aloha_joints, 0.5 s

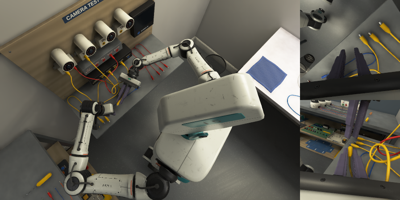R joints 73 41 -97 85 -25 46 -95, 466 4 74, -11 92 -38, 99 11 0, 13. L joints 82 36 -82 98 93 -85 16, 455 98 81, -6 -22 -97, 71 68 -20, 26. Torso joints 342. Base. Camera 149 198 1038, 16 -30 -94, -82 -57 4
[1.429, 0.633, -1.427, 1.719, 1.623, -1.476, 0.281, 0.20, 1.276, 0.709, -1.693, 1.485, -0.433, 0.806, -1.661, 0.10, 0.342, 0.000, 0.000, 0.000]

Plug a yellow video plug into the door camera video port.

[1.462, 0.624, -1.522, 1.768, 1.486, -1.555, 0.823, 0.20, 1.278, 0.709, -1.694, 1.486, -0.433, 0.805, -1.659, 0.00, 0.342, 0.000, 0.000, 0.000]
